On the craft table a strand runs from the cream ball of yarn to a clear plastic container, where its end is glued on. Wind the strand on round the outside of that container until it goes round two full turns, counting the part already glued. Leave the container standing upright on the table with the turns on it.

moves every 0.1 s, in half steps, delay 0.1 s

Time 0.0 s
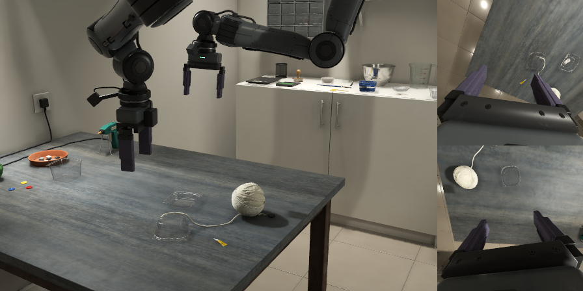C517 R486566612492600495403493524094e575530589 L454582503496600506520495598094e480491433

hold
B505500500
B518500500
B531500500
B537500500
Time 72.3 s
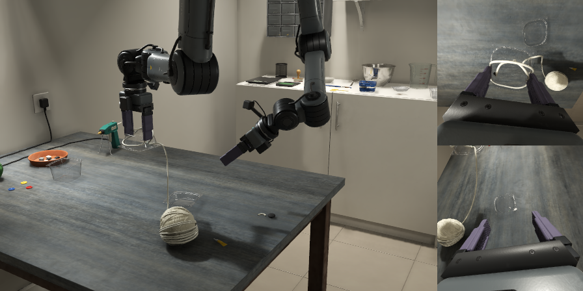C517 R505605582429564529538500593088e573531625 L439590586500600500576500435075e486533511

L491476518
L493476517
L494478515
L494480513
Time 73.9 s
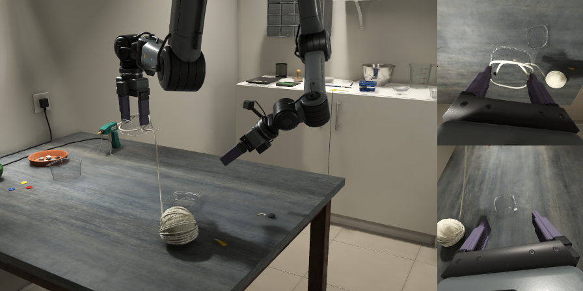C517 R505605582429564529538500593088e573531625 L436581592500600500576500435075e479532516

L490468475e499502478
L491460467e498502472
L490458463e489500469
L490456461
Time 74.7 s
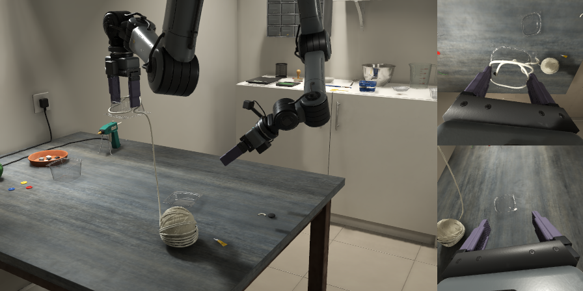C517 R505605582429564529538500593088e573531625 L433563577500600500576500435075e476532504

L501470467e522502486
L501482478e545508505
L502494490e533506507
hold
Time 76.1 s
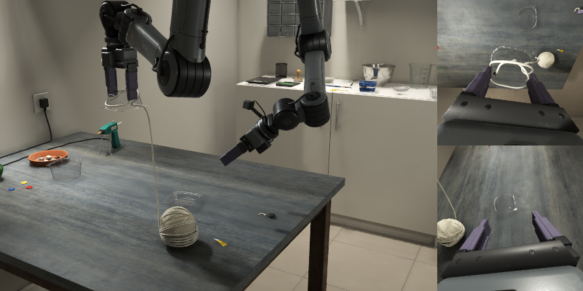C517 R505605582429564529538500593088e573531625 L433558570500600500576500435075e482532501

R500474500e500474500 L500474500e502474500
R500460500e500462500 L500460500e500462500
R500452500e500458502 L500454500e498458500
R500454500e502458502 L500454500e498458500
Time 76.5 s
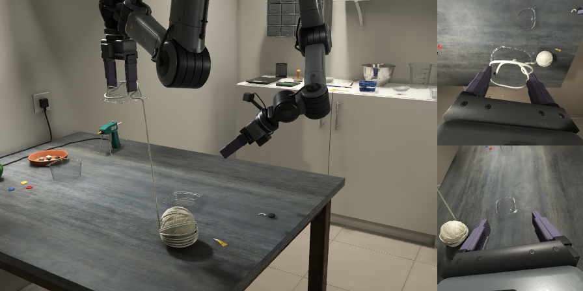C517 R505598582429564529538500593088e573526625 L433551570500600500576500435075e482527501

R500464500e500460500 L500462500e500460500
R500478500e497468496 L500476500e504468499
Le504484499
L500500500
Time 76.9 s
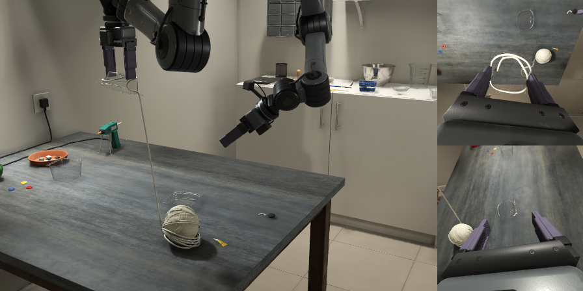C517 R505592582429564529538500593088e573517625 L433544570500600500576500435074e482519501

hold
hold
hold
hold
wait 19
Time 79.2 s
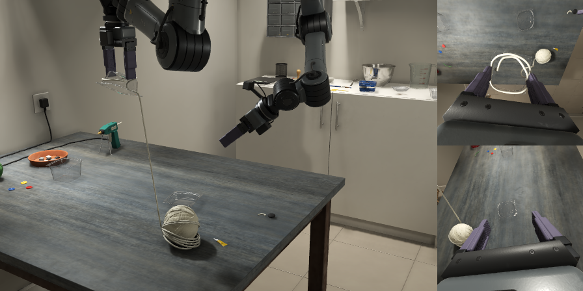C517 R505592582429564529538500593088e573517625 L433544570500600500576500435074e482519501

hold
hold
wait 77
R500506500e500506500 L500506500e500506500
R500518500e500520500 L500518500e500520500
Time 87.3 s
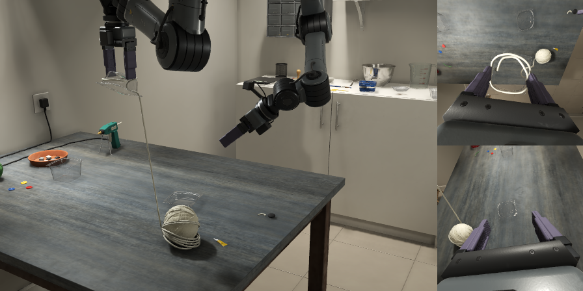C517 R505592582429564529538500593088e573517625 L433544570500600500576500435074e482519501

R500532500e500534500 L500534500e500534500
R500546500e500540498 L500546500e502540500
R500552500e499542496 L500552500e504540497
R500544500e500540498 L500544500e502540498
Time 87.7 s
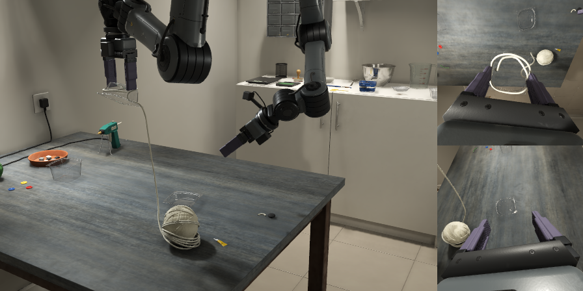C517 R505600582429564529538500592088e573523625 L433553570500600500576500435074e482525501

R500538500e500540500 L500540500e500540500
R500538500e500540500 L500538500e500540500
R500540500e500540500 L500538500e500540500
R500540500e500540500 L500538500e500540500
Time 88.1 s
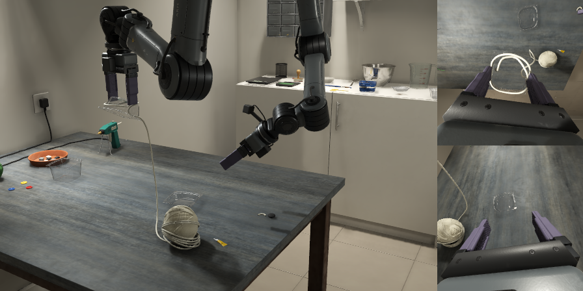C517 R505611582429564529538500593088e573534624 L433563570500600500576500435074e483536500

R500532500e501540504 L500532500e498540500
R500516500e501530506 L500518500e496530501
L500504500
R500500500
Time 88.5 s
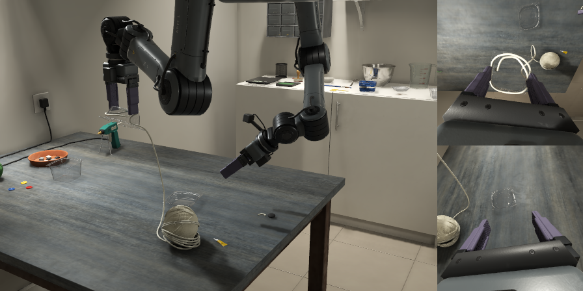C517 R505615582429564529538500593088e573541625 L433568570500600500576500435074e482542501

hold
hold
hold
hold
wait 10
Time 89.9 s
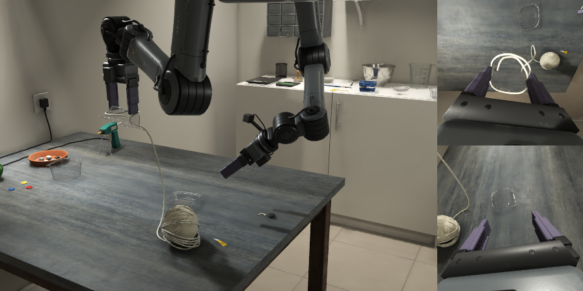C517 R505615582429564529538500593088e573540625 L433568570500600500576500435074e482542501

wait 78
Le520504513
Le541506526
Le545504531
Le541502532
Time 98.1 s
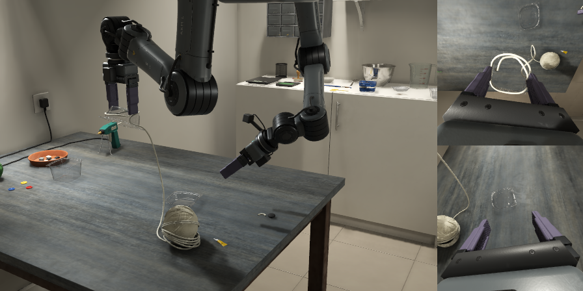C517 R505615582429564529538500593088e573541625 L433568570500600500576500435074e486543503

Le538500535
Le536498539
Le535496541
Le528496538
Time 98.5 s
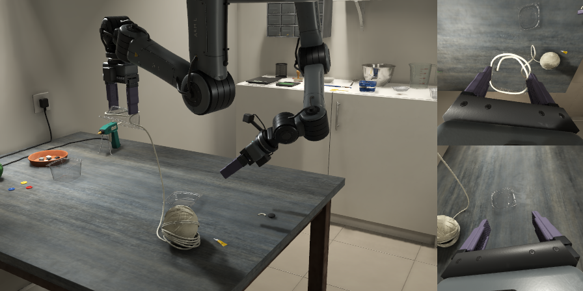C517 R505615582429564529538500593088e573540625 L433568570500600500576500435074e495543511

L496510501
L492526501
L490544500502498500500
L486558500504494499500
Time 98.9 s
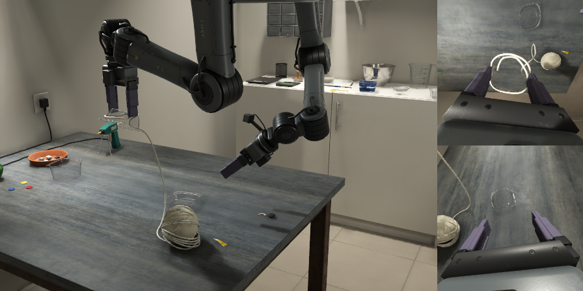C517 R505615582429564529538500593088e573541625 L432571570500600500576500435074e498542516

L484574499506490499500
L479586497508484499500
L479590495510478500500
L479586493514472500500
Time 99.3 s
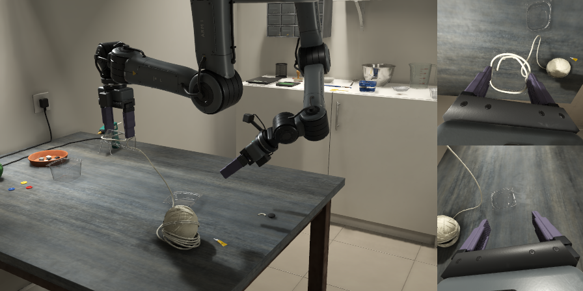C517 R505615582429564529538500593088e573541625 L428589570501600505582502443074e499543512

L478580491516468499500
L478576489518466499500
L476570488518464499500e516496524
L478564487520462497500e510496527
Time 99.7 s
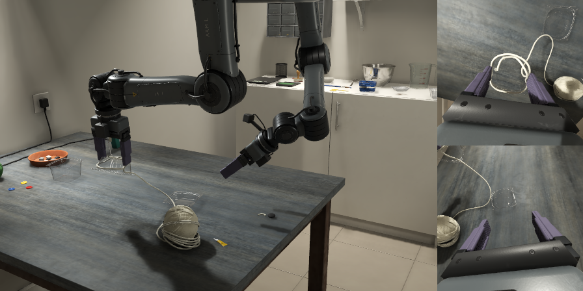C517 R505615582429564529538500593088e573540625 L423607567499598517594507466074e502542515

L475558486520462497500e506496525
L480544487516468499500e502498516
L491520493508482501500e501498504
hold
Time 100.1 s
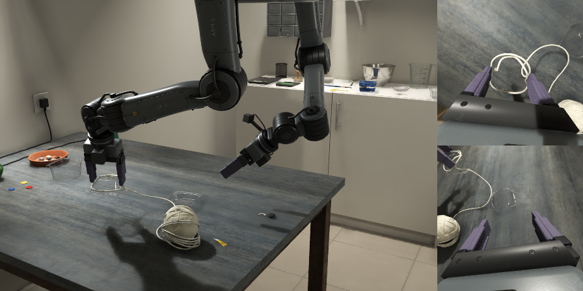C517 R505615582429564529538500593088e573541625 L419618565496596529599508490074e503542519

hold
hold
hold
hold
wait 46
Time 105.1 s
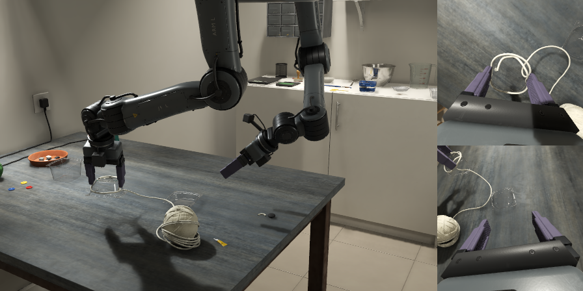C517 R505615582429564529538500593088e573540625 L419618565495595529599508492074e503541519

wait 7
L498502498
L493506495502498500500
L485514492504492499500e488502502
L476522488508486499500e478504499
L467528481510484498500
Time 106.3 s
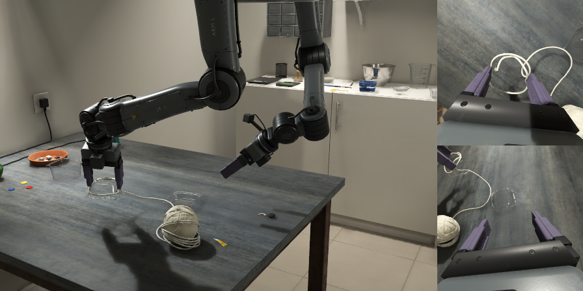C517 R505615582429564529538500593088e573540625 L416621563494595531600508496074e500542519

L464532479510480498500
L465532481510478498500
L469530483510478498500
L469528485510478498500
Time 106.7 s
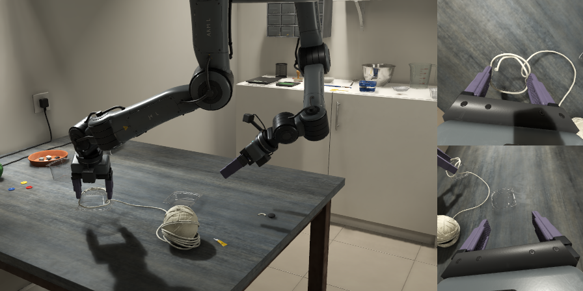C517 R505615582429564529538500593088e573540625 L410627559490593537599506510074e495542521

L472528486512478500500
L474524488510480500500
L480520489508484499500
L482518491506488499500
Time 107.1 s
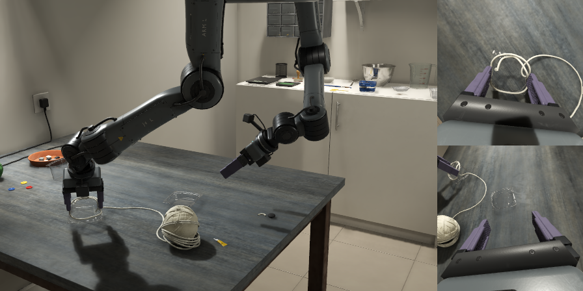C517 R505615582429564529538500593088e573540625 L403633556484589543596504528074e488541523

L487512492
L493508495
hold
hold
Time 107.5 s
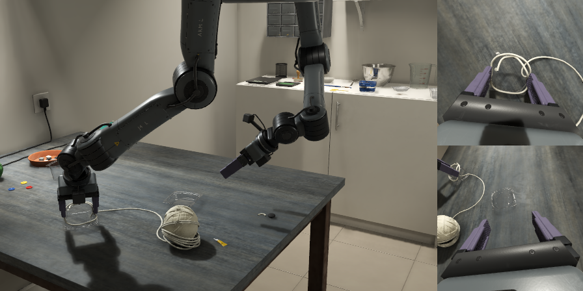C517 R505615582429564529538500593088e573540625 L400636555483588544595503532074e486541523

L500500500
hold
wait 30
L500504500
L500508500
